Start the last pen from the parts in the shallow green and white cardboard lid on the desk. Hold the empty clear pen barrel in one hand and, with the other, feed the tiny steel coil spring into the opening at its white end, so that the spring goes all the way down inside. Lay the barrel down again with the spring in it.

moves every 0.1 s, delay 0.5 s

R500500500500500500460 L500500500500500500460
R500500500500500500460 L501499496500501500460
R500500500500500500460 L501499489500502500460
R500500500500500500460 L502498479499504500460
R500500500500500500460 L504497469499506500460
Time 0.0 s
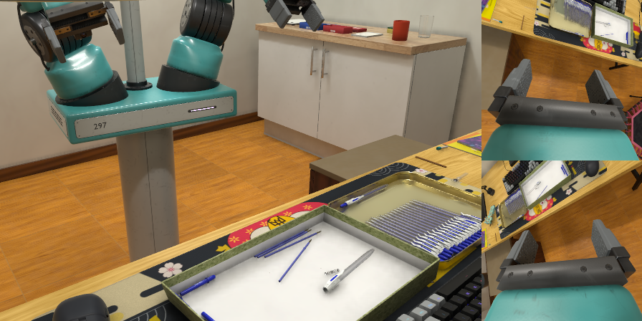C523 R440532452546557432412524460094 L539530519541561432421486440094

R500500500500500500467 L505496459499508501466
L505495451498509501500
L504496448498510500500
L504497446499511500500
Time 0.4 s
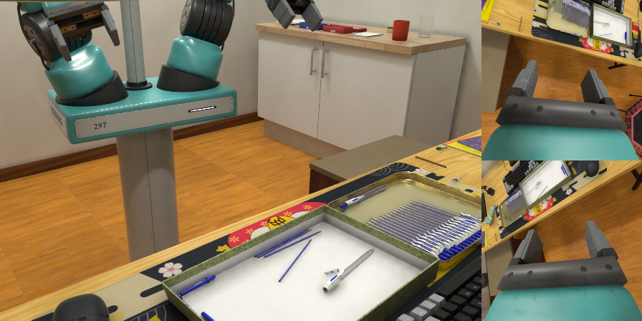C523 R440532452546557432412524460066 L539529514539560430419485443068

L504498446499511500500
L504500447499511499500
L503501447499511499500
L502502446500511499500
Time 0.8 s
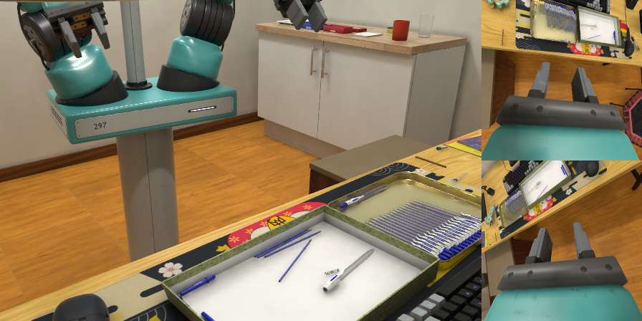C523 R440532452546557432411524460033 L541528494529559424413484454034

L502504446500512499500
L502506447500512498500
L501508449501512498500
L500510450501512498500
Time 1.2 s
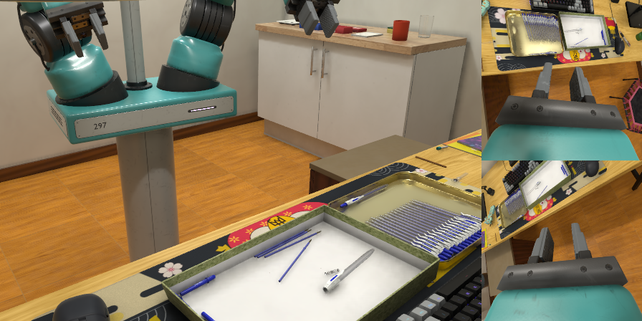C523 R440532452546557432411524460033 L543528470516558420406484470034

L500511451501512498500
L499514451501512497500
L499518452502512497500
L499522452503513496500
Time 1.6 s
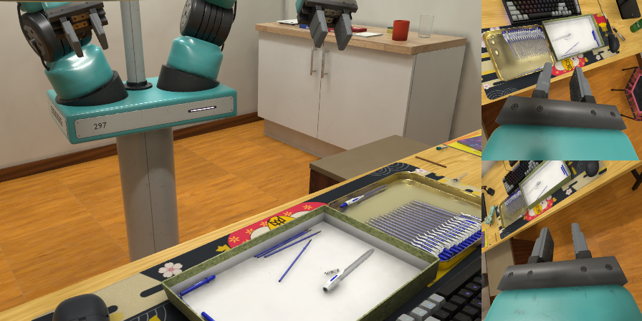C523 R440532452546557432411524460033 L543531447503559420402487487034

L499525454504513496500
L498529456504513495500
L498533458504513495500
L498536461505513495500
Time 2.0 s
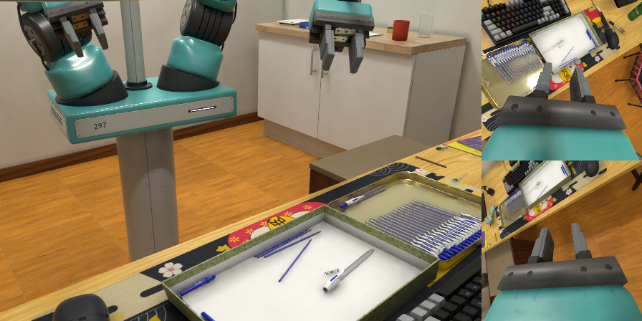C523 R440532452546557432411524460033 L543537426491562422401491505034

L499540465506513494500
L498544471507513493500
L498547475508512492500
L498546479507510493500
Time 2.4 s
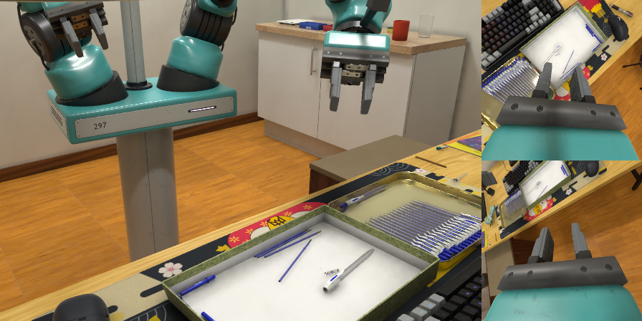C523 R440532452546557432411524460033 L542550407480568429403497524034

L498542483505507495500
L498538488503505497500
L497530492
L498519495500500499500
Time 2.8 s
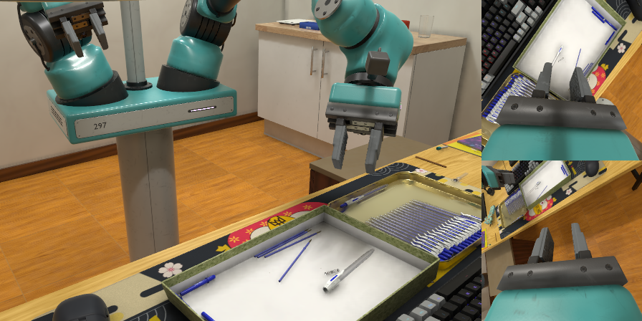C523 R440532452546557432411524460033 L541569393475577442410503543034

L499511497
L500505499
L500503500
hold
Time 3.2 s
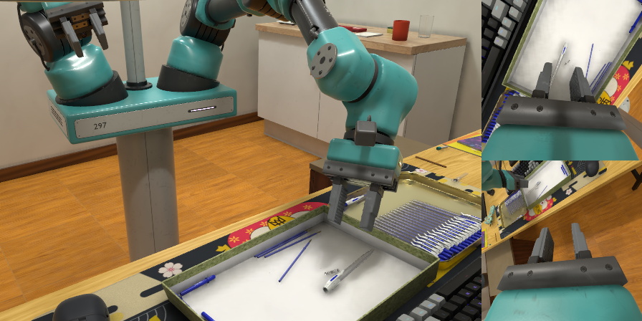C523 R440532452546557432412524460033 L540585388474582448414505550034

hold
hold
L500501499500500500489
L500503498
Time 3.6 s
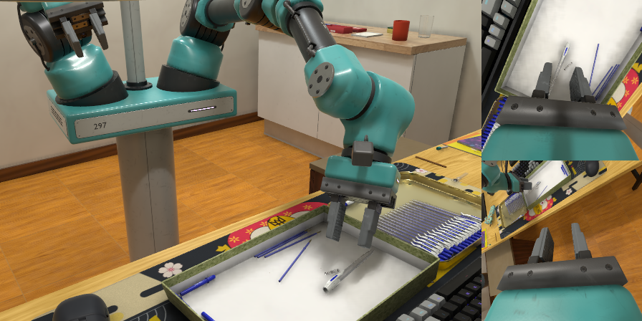C523 R440532452546557432412524460033 L540588387475582448413505550034

L500505498
L501505498
L501505498
L500505498
L500505497
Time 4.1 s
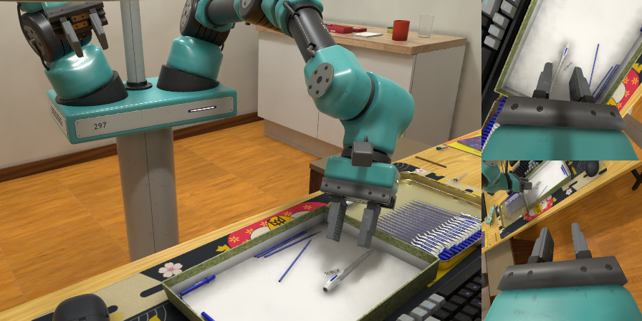C523 R440532452546557432412524460033 L540589386475582448413505550023

L500505498
L501505498
L501505498
L500506499
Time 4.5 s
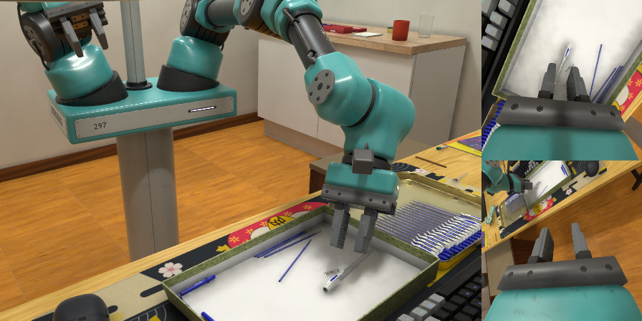C523 R440532452546557432412524460033 L540591386475582448413505550023

L500504498500499500500
L500505498
L500505499
L500505500
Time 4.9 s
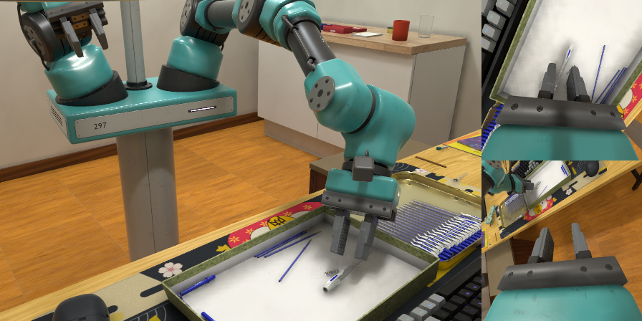C523 R440532452546557432412524460033 L540593385475582448413505550023

L500504500
L500504500
L500504500
L500500500
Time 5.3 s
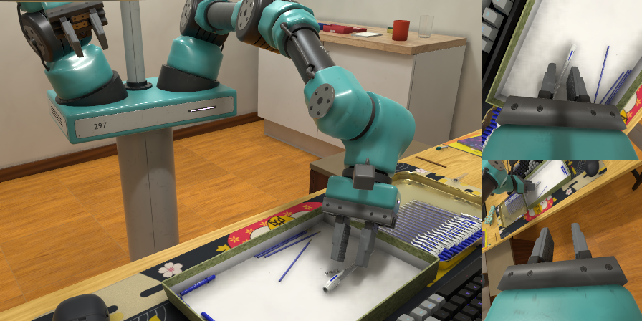C523 R440532452546557432412524460033 L540595384475582448413505549023

hold
hold
hold
hold
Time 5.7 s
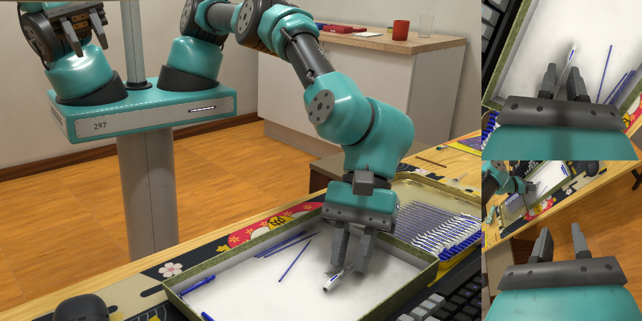C523 R440532452546557432412524460033 L540597384475582448413505549023

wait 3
L500499499
hold
L500500500
hold
L500500500500500500496
hold
hold
L500500500500500500496
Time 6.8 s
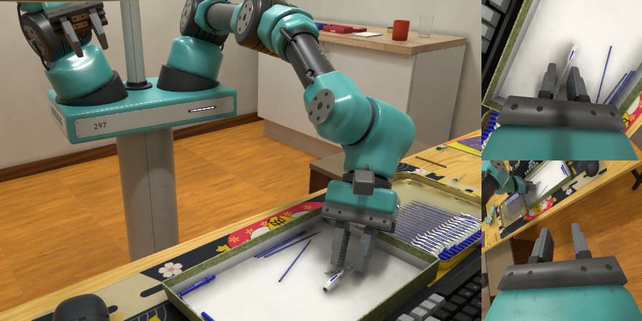C523 R440532452546557432412524460033 L540596384475582448413505549023

hold
L500500500500500500496
hold
L500500500500500500497
hold
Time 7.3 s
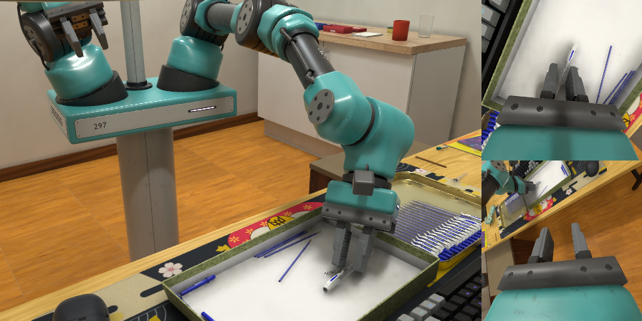C523 R440532452546557432412524460033 L540596384475582448413505549015

hold
R501500499 L500499500
R505500496500499500500 L500494500500500500497
R512500492500497500500 L500486500
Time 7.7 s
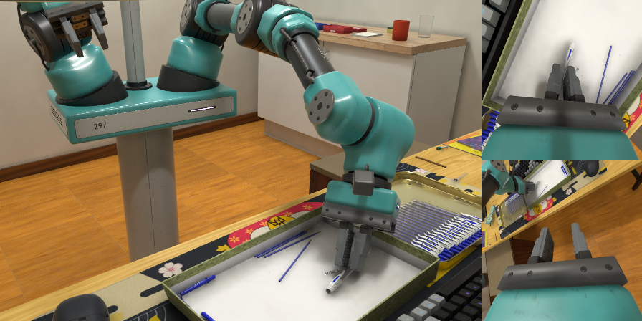C523 R440532452546557432412524460033 L540596384476582448413505549009

R521499486501495501500 L501476501499500502500
R529499480501493501500 L501469502497501504500
R536500474500491501500 L503468505494501507500
R541500471500490501500 L503472507491502511500
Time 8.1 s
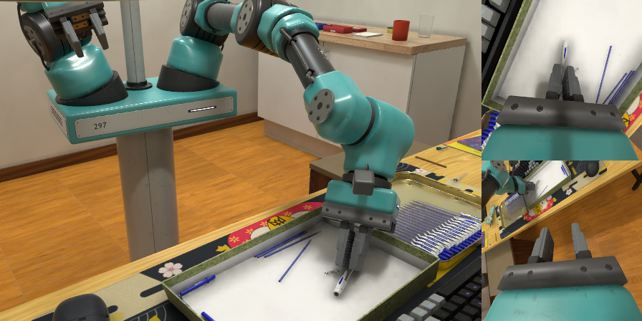C523 R441532451546557433412524459033 L540595384475582448413505549008

R544501470501489501500 L504477509490502513500
R543502471500489501500 L504481509489502513500
R544503470500489502500 L504483509489502514500
R544504470500488502500 L505484509489502514500
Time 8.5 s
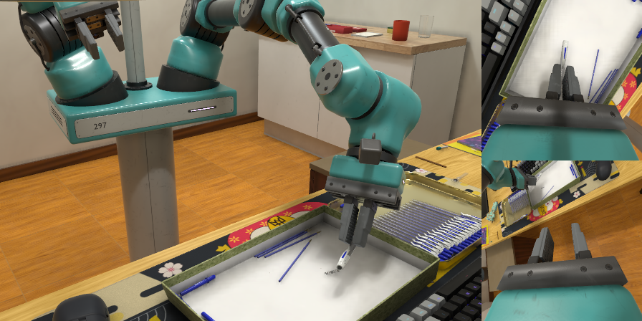C523 R453532443552559438416523451033 L541583385470578444413502550008

R544506471499488502500 L504484509488503514500
R543507471499487502500 L505484510488503514500
R543509470499487503500 L505485510489502514500
R543511471498487503500 L505484510489502514500
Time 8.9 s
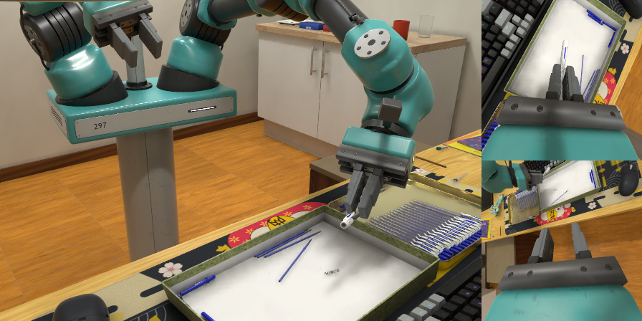C523 R472533430560561448425521438033 L542574389455561434415494552008

R543513472498486503500 L506483510488502515500
R541516471498486504500 L506484511488503515500
R539519472498486504500 L506484511488503514500
R538522473498485505500 L506484510488502514500
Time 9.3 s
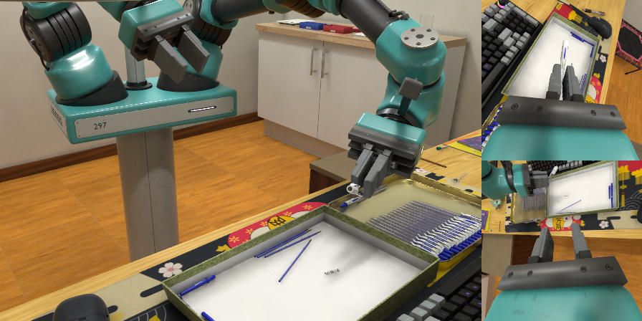C523 R491537416567563460438518424033 L544567393443539428419486557008

R536526473497484505500 L506484510489502514500
R535530475497484505500 L506485511489502513500
R531533477497483506500 L505486510490502511500
R527536479497483507500 L505489508492502510500
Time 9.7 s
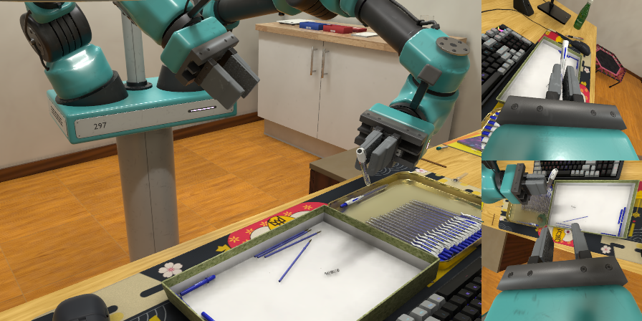C523 R509544404570566473454512412033 L546560397435512425425479563008

R521540482497484507500 L504492505494501507500
R517542485497485507500 L502495503496501505500
R514541489498487506500 L500497502
R513540493498491505500
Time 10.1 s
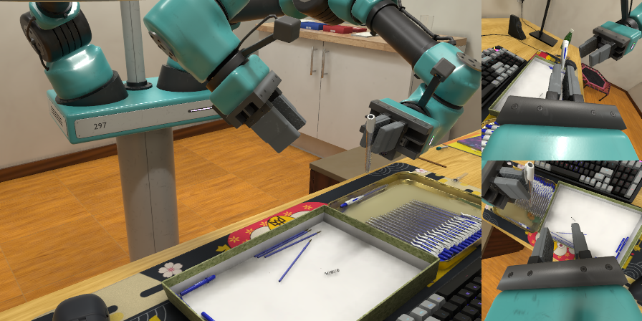C523 R524556393569571488477506403033 L549553402433488427431476568008

R510536496498495503500
R508531499
R506522499
R504514500
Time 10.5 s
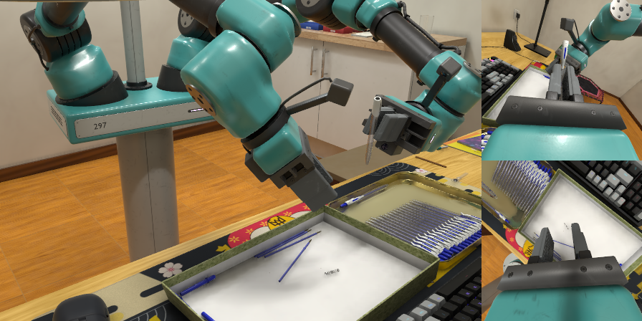C523 R531574386562578501500501400033 L550551403433478429434475571008

R501507500
R500503500
R500501500
hold
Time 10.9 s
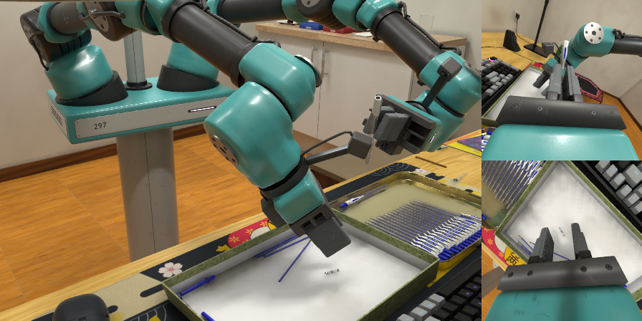C523 R535588385560580502504500400033 L550551403433478429434475571008

hold
R501501500500500500496
R501503500
R502505500
